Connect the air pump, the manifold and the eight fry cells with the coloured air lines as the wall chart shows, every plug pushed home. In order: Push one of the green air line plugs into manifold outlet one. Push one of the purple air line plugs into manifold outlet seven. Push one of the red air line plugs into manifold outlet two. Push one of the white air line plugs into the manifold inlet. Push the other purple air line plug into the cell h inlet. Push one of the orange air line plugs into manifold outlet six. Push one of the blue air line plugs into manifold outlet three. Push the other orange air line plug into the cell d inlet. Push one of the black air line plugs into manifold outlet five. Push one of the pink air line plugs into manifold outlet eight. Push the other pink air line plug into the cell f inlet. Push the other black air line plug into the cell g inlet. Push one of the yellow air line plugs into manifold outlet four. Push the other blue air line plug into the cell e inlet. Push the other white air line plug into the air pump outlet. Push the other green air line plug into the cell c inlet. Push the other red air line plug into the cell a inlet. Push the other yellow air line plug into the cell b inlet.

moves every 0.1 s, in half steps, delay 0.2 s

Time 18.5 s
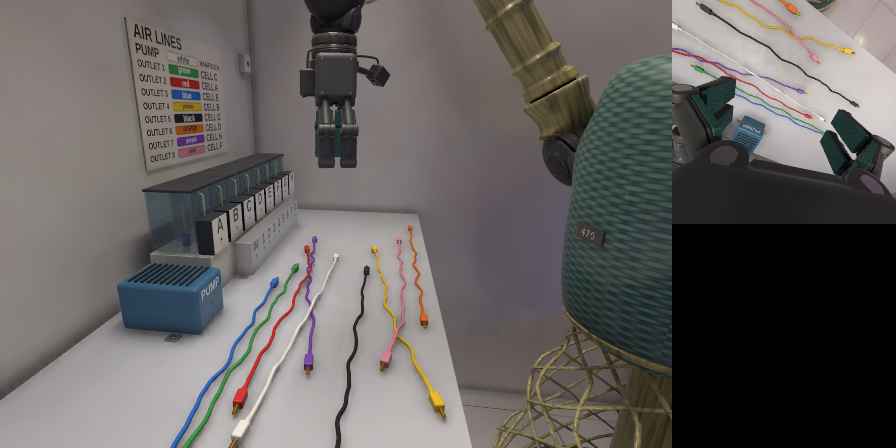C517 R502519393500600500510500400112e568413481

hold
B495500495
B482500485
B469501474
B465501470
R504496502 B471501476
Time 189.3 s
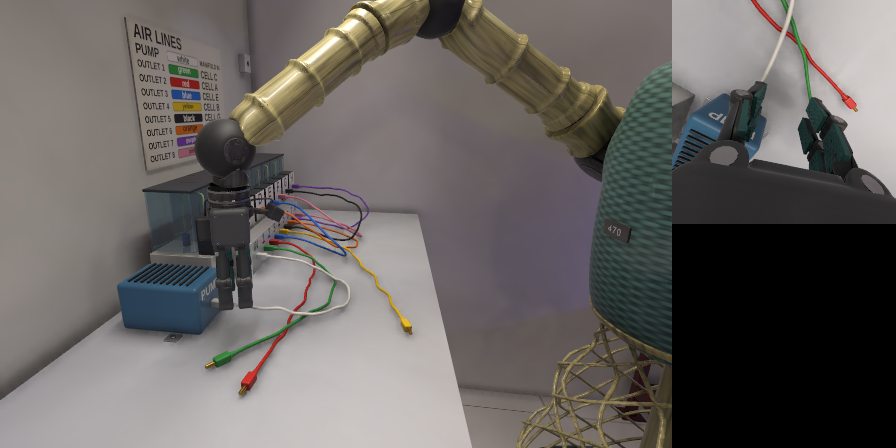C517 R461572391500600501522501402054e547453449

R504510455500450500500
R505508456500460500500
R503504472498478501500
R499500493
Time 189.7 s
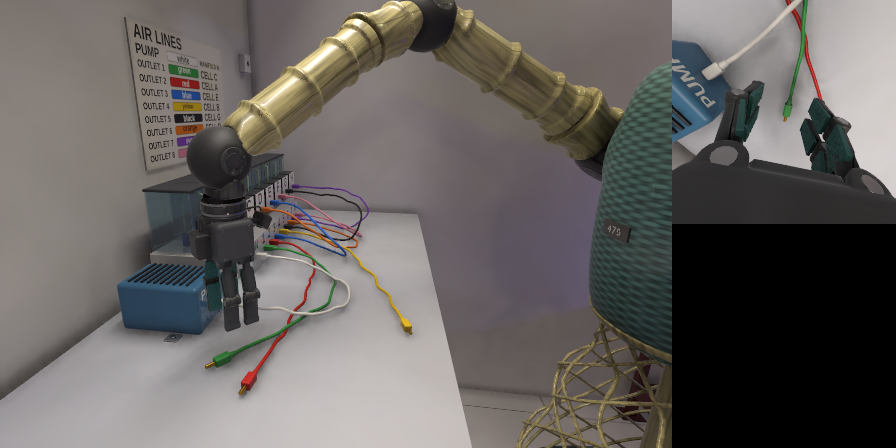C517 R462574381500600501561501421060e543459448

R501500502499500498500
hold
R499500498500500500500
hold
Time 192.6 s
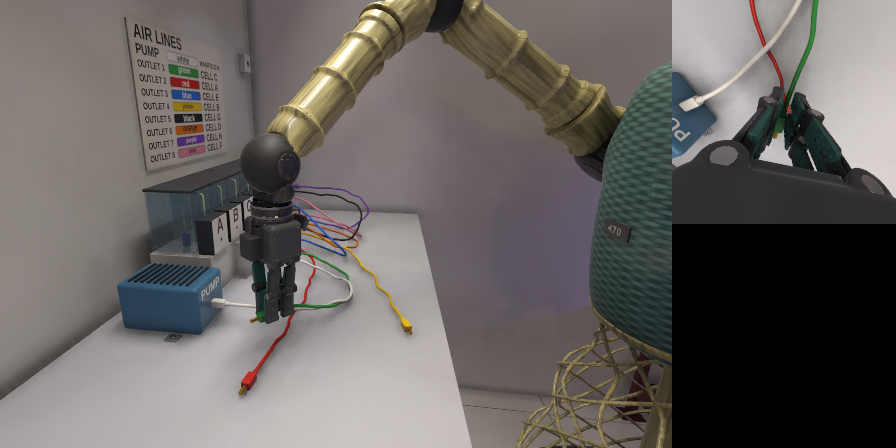C517 R480576388499600500568500427013e548449455

R558482582502520499500e542448551
R543482589500524497500
R528482596500526497500
R513482601502528499500
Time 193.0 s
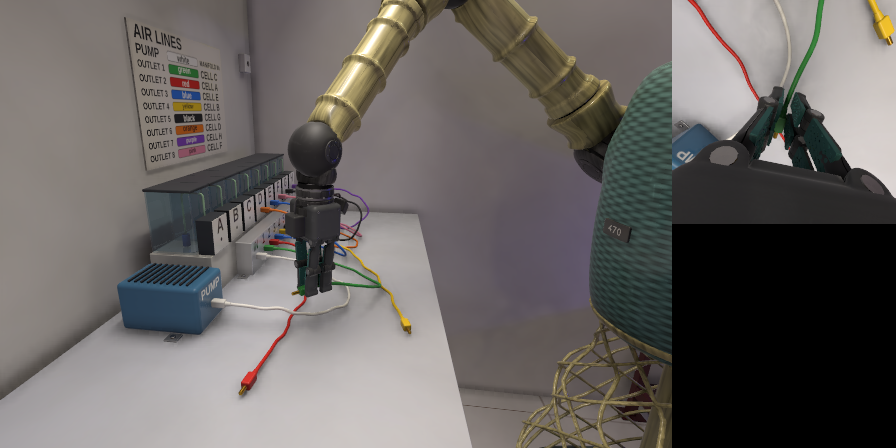C517 R493573402499600500559501419013e558436465

R501480601502528499500
R485478598500530500500e523486556
R473476595500530500500e519494554
R462474592502530499500e515498543
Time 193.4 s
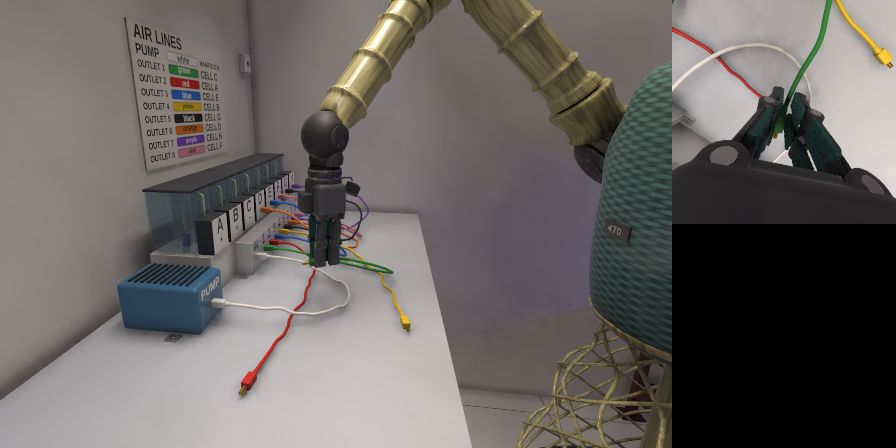C517 R496569426500600500539500408013e566429477

R455474587502530499500e508500535
R453474584502530499500e506502532
R453474584501528502500e504506530
R452474587501526502500e504508533
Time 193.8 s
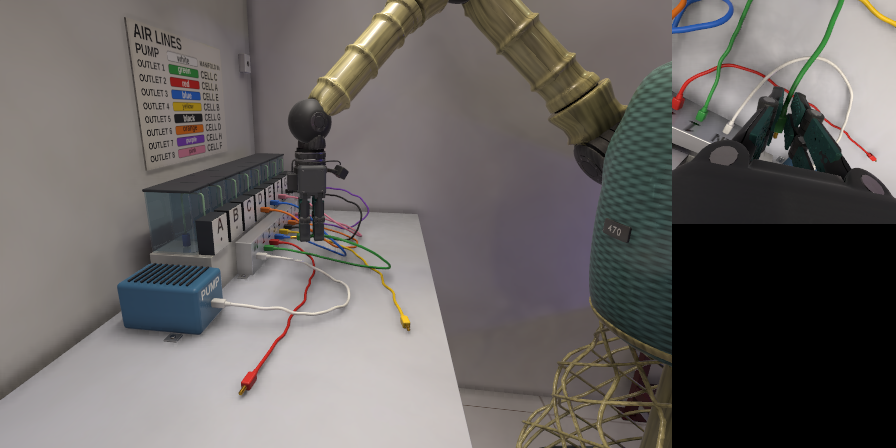C517 R488563446500600499516499401013e569428488

R452474587501524502500e500510528
R450478583501522502500e496514527
R447486580502520499500e488520523
R445506562502516499500e473532515
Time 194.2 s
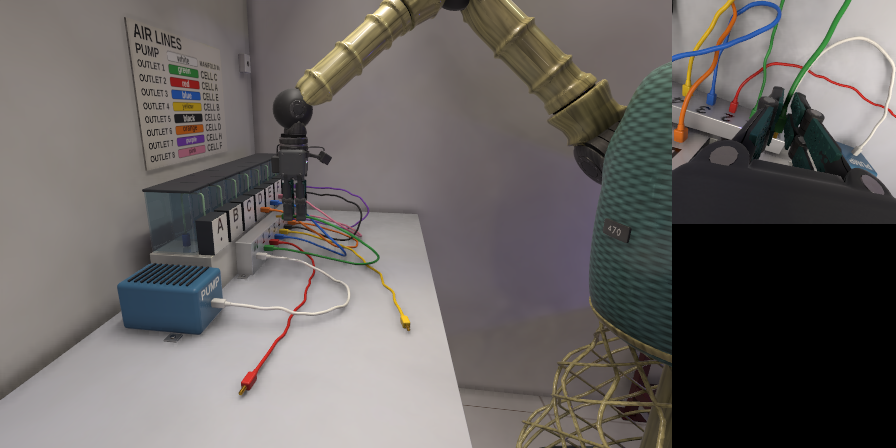C517 R478558463500600500498500400013e570430496

R444526542501510502500
R455536521501506502500
R468530508501502502500
R484516500
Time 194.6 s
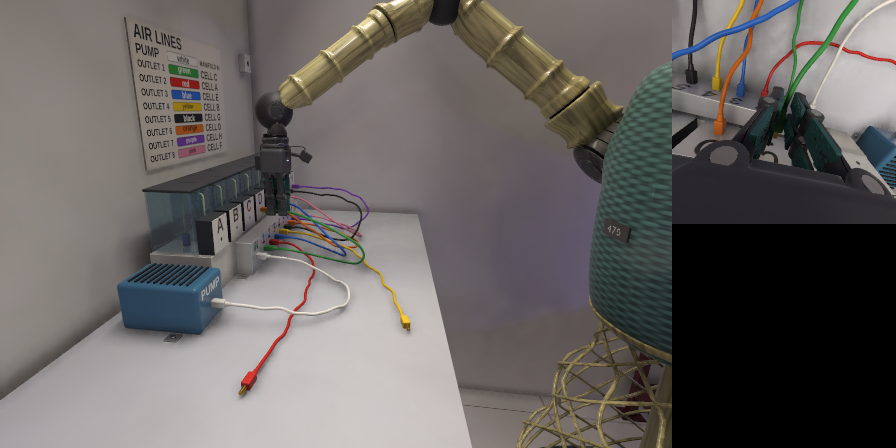C517 R466559477501600500486500401013e565437500

hold
hold
hold
hold
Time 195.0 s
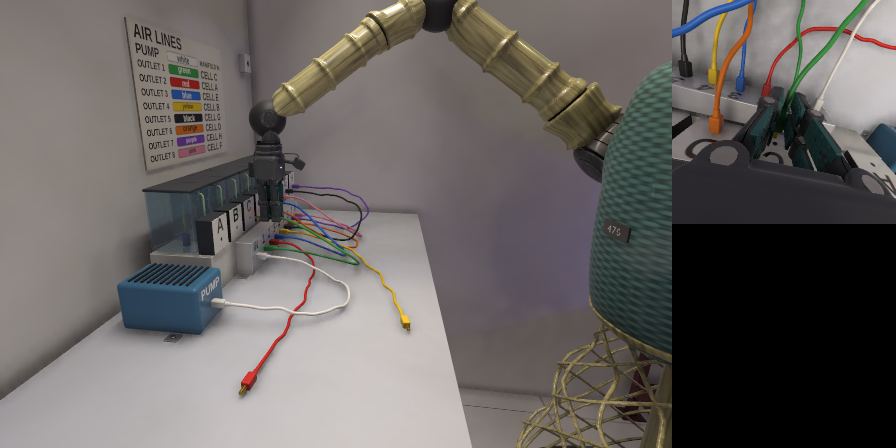C517 R461563478500600500485500401013e561441499

hold
R497498497
R492498494
R491500495
R490502501
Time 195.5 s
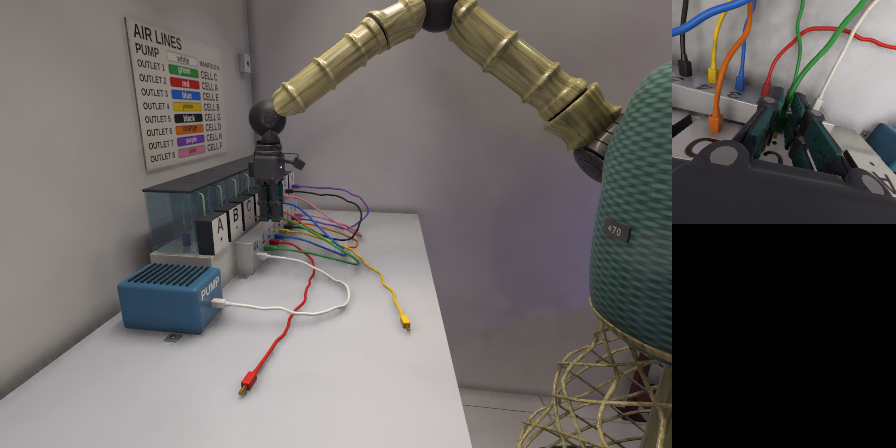C517 R461563478500600500485500401013e561441499

R488502502
R486504502
R487504500
R493500501
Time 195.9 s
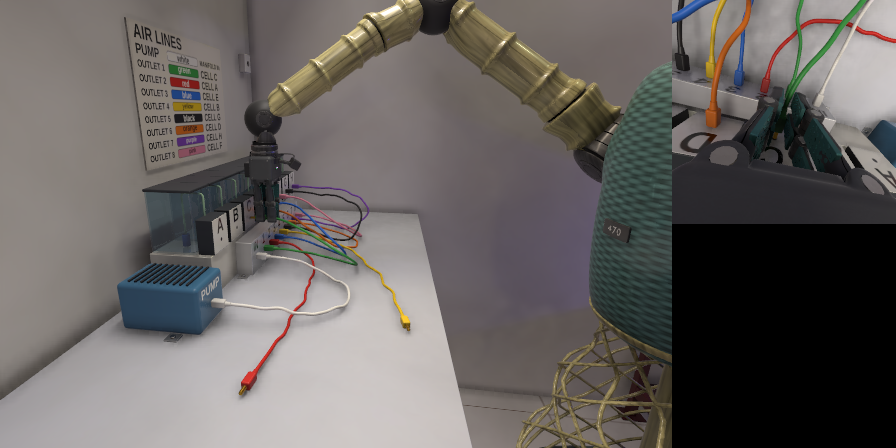C517 R459563478500600500485500401013e559442498

R493500501
hold
hold
R491500502
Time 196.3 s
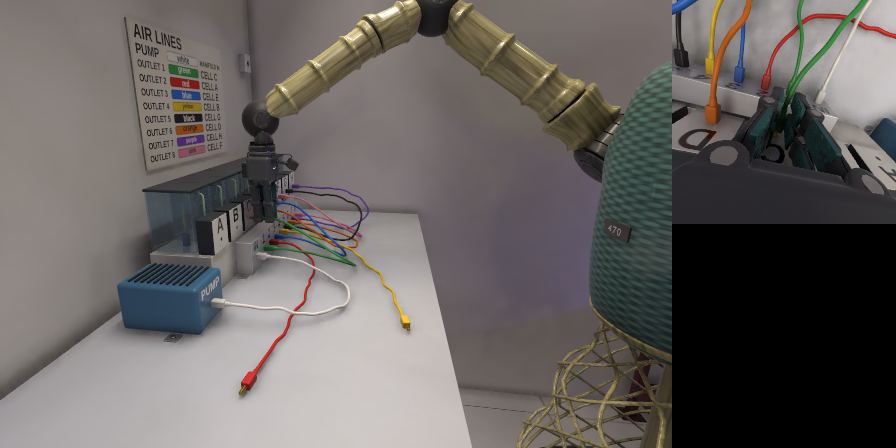C517 R457563478500600500485500401013e558444498

R486500502
R480500501
R478500502
R478500502
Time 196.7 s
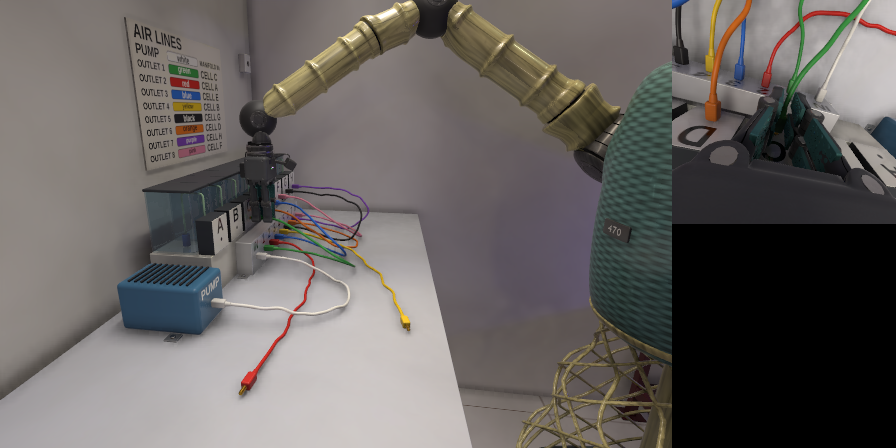C517 R456563478501600500485500401013e557444498

hold
hold
R493500501
R497500500500500503515
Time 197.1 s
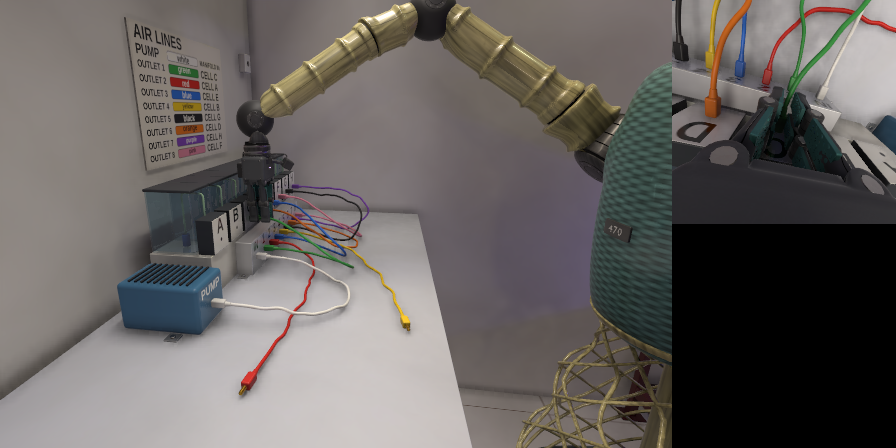C517 R455563478501600500485500401013e556446497

hold
R500500500
hold
R504494499
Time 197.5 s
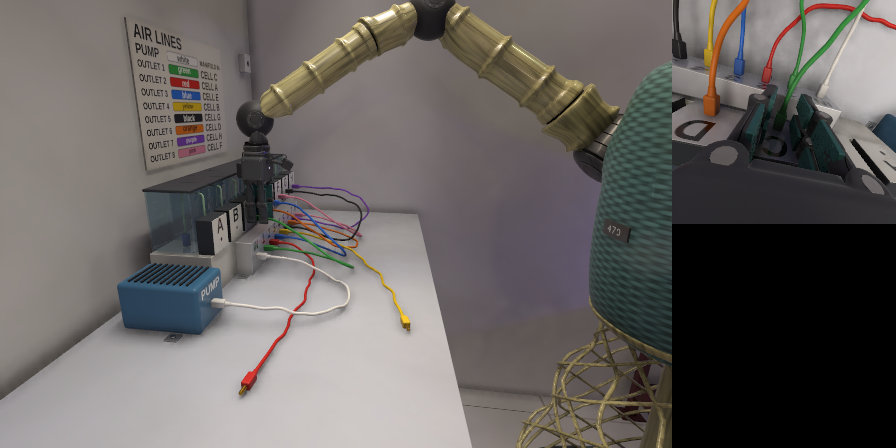C517 R454564478500600500485500401028e556446497

R516478497
R532458494
R558448488e550446510
R575452477500498500532e557442510
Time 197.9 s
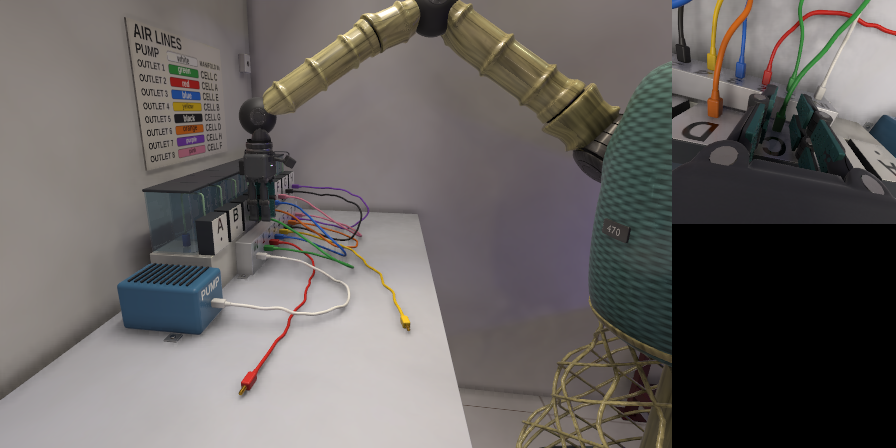C517 R457561478500600500485500401028e558444498

R562472446500488500500e539456491
R538494414502478499500e510478471
R517508395500472497500
R506510391499468498500
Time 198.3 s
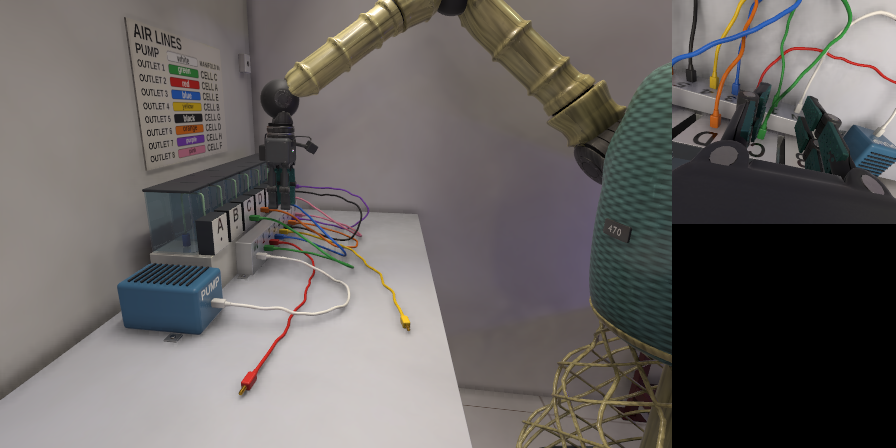C517 R470553469499600500492500400056e569432498

R503512394500464500500
R504516395500460500500
R502522397499458498500e469522466
R501526395499456498500e468528467
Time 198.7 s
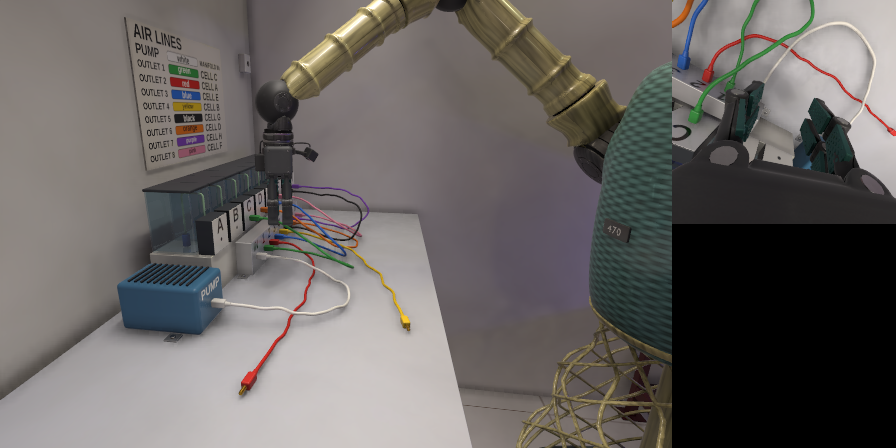C517 R472555449500600501514501401060e565432488

R501526398500454500500e468530462
R502526397498452501500e470530460
R502524397498454501500e468530459
R502526397498454501500e467534454
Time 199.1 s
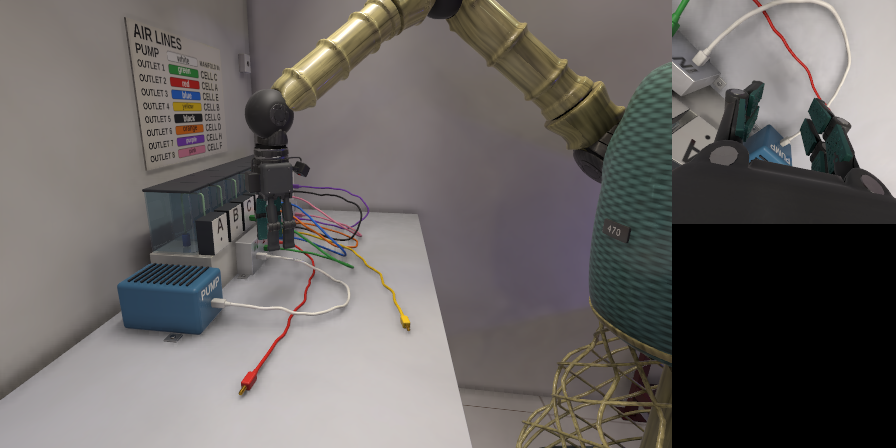C517 R472560426500600501546501411060e558438479

R501526398498454501500e469536453
R502526397500456500500e469538450
R502524397500458500500
R502526397498460501500
